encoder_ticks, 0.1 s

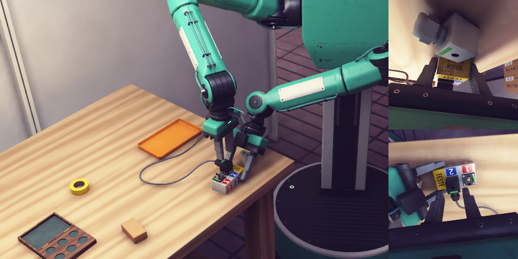R joints -47 138 28 98 121 -60 149, 599 -358 107, 0 1 -100, 88 -48 -1, 32. L joints 90 -22 -111 69 -127 57 -97, 579 -337 18, 59 -32 -74, 48 88 0, 54. Torso joints 593. Camera 2032 -100 1175, -81 -19 -56, -17 98 -9
1508,3623,2369,3162,3424,1369,3744,32,3074,1796,786,2838,597,2696,943,54,593

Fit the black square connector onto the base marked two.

1553,3623,2380,3154,3452,1315,3731,32,3073,1795,786,2836,599,2696,942,65,593
